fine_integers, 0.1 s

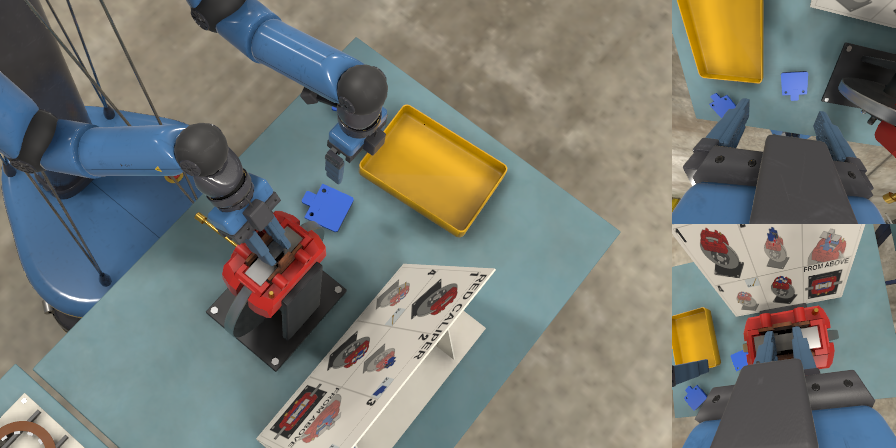R 594 -44 291, 58 0 -82, 0 -100 0, 25. L 569 192 222, 0 0 -100, 0 -100 0, 94. Base. Camera 950 -411 1716, -20 30 -93, 77 64 4
59406,-4427,29107,-29940,-58,-9511,2541,56935,19183,22168,-31415,0,7,9400,0,0,0

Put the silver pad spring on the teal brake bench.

59415,-4570,31518,-29936,-62,-9527,40,57058,16907,24664,-31504,0,-1489,5400,-17,-7,-1
